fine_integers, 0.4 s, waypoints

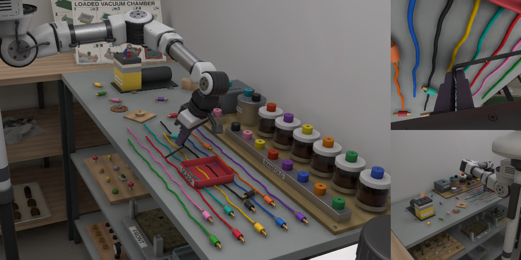R 585 -342 40, -15 43 -89, -94 -34 -1, 4. Base. Camera -174 -1436 680, 54 73 -41, 82 -58 5
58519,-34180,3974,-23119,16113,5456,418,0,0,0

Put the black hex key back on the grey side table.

58519,-34180,1374,-23127,16121,5433,0,37,-11,0
